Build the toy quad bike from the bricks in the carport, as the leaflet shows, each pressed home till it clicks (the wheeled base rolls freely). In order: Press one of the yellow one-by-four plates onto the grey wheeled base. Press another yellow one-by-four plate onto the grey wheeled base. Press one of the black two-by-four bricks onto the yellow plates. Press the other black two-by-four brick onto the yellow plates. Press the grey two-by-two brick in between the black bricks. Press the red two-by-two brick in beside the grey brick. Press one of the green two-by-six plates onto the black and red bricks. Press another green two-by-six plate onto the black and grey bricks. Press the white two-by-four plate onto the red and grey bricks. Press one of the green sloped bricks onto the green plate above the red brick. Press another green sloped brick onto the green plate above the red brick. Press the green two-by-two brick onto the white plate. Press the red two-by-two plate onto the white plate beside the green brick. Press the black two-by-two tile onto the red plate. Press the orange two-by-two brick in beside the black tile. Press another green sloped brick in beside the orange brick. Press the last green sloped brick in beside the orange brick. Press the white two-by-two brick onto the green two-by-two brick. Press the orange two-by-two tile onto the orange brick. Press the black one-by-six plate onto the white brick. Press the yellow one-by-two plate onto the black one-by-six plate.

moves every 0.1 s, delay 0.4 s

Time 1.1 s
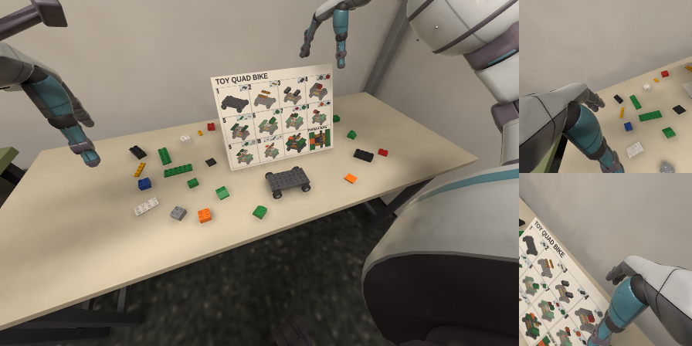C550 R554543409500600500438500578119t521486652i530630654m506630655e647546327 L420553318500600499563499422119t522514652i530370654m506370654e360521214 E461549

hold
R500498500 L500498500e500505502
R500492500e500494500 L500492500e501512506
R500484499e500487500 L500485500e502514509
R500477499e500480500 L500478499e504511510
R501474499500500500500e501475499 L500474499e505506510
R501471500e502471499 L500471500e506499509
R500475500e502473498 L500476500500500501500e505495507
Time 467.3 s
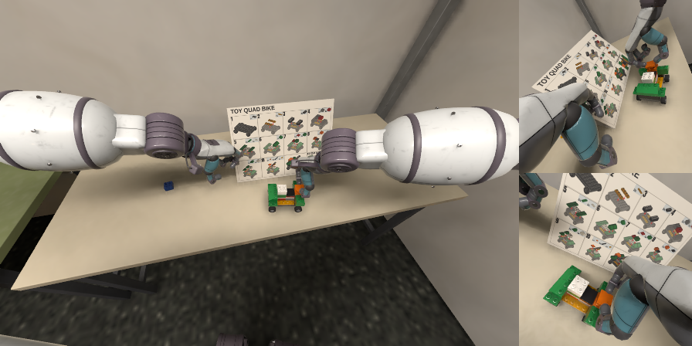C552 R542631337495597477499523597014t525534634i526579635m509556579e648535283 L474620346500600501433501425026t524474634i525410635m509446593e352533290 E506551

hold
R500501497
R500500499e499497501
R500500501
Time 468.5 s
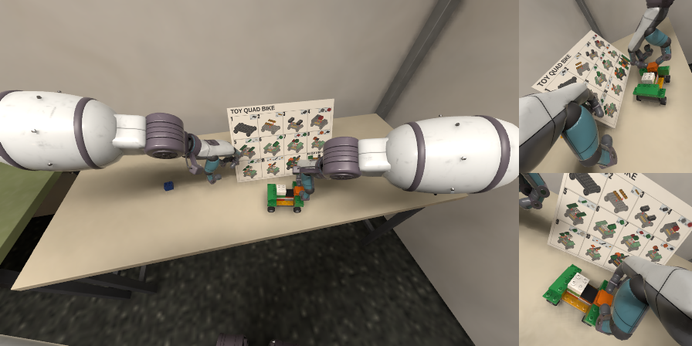C552 R542632336493598482499518598014t525534634i526580635m509556579e649537281 L474620346500600501433501425026t524474634i525410635m509446593e352533290 E506551

R500502500504500500500e501502499
R500503502
R500505502t501514493i503487495
R500506501
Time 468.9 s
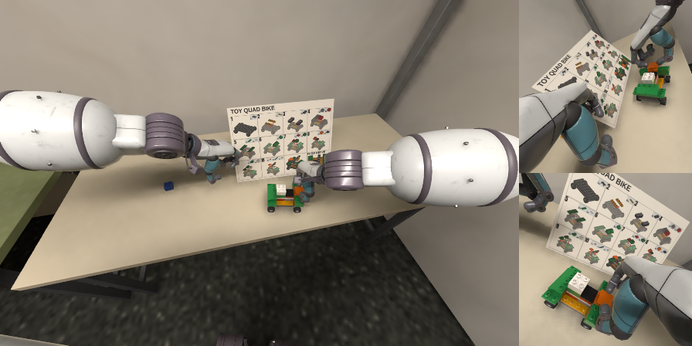C552 R542632336493600493499507600014t525534634i526580635m509556579e651540278 L474620346500600501433501425026t524474634i525410635m509446593e352533290 E506551

hold
R501506501
R502505501
R502503501
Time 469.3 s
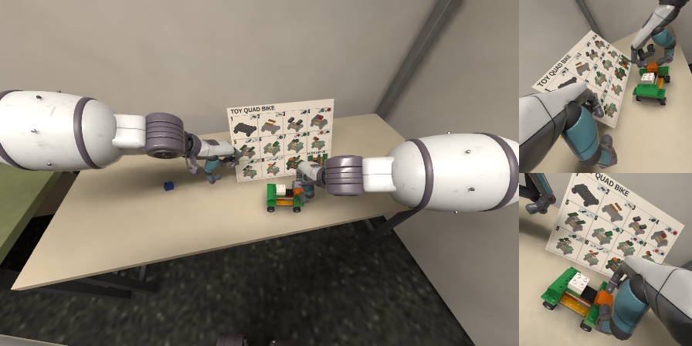C552 R542632336492600497499503600014t525534634i526580635m509556579e651541278 L474620346500600501433501425026t524474634i525410635m509446593e352533290 E506551

R501503501
hold
hold
hold
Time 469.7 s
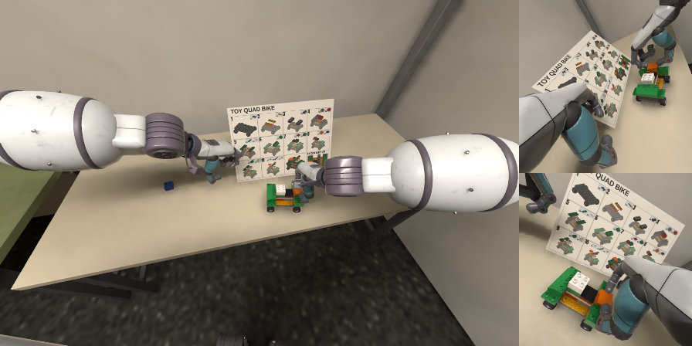C552 R542632336492600497499503600013t524535633i528579635m509556579e651541278 L474620346500600501433501425026t524474634i525410635m509446593e352533290 E506551

R500502501t501507498i500493498
R500501500t500499500i500499500
Ri500501500
R501501500
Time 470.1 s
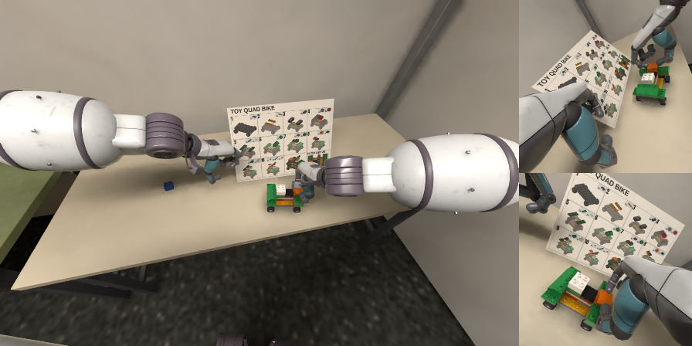C552 R542632336492600497499503600013t524535633i528579635m509556579e651541278 L474620346500600501433501425026t524474634i525410635m509446593e352533290 E506551

R500498500t500499500i500501500
R500494501501500500500t500498500i500501500
R498494504504500499500t500494500i500505499m500500501
R497495507506501498500i499507500m500499506
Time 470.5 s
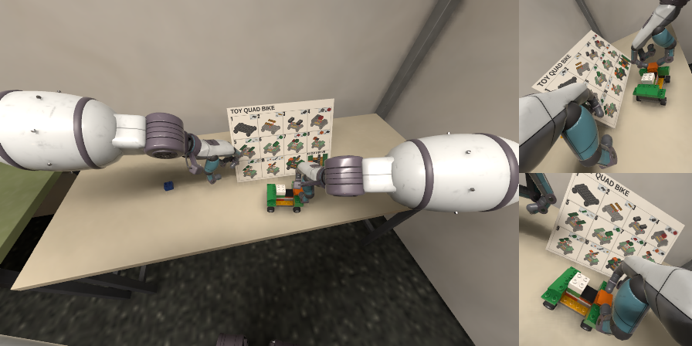C552 R541632336492600497499503600014t524534633i527580636m509556579e651541278 L474620346500600501433501425026t524474634i525410635m509446593e352533290 E506551

R496497508507501497500t500497500i498506500m500500507
R497498509507501497500m500500507e493501509
R497498509508500497500m500500507
R496498509508500497500m500499506
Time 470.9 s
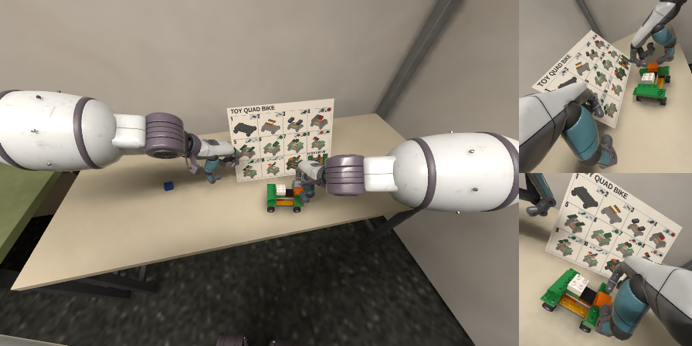C552 R541631337493600499499501600018t524531633i527582635m509556579e651541278 L474620346500600501433501425026t524474634i525410635m509446593e352533290 E506551

R497498507507501497500m500499505
R497498507506501498500
hold
hold
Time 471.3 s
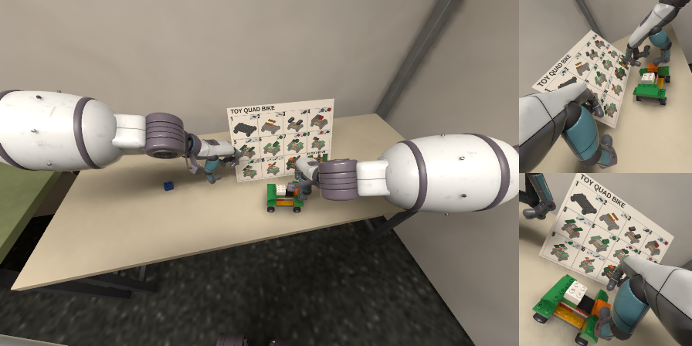C552 R540629341497600509500491600024t524528633i525588635m509555588e649542281 L474620346500600501433501425026t524474634i525410635m509446593e352533290 E506551

hold
hold
hold
R500498500t500498500i499502500
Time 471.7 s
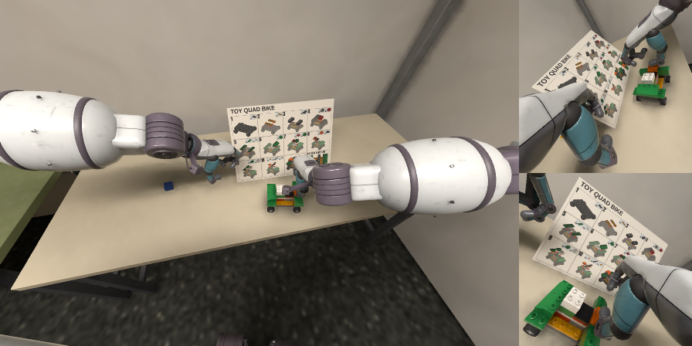C552 R539629344500599517501483599023t524528633i525588635m509554593e647544283 L474620346500600501433501425026t524474634i525410635m509446593e352533290 E506551

R500497499
R500496497499500500500
R501497496498500500500
R501496494497500500500
R502496491496500500500e502491498
R502495488495500500500
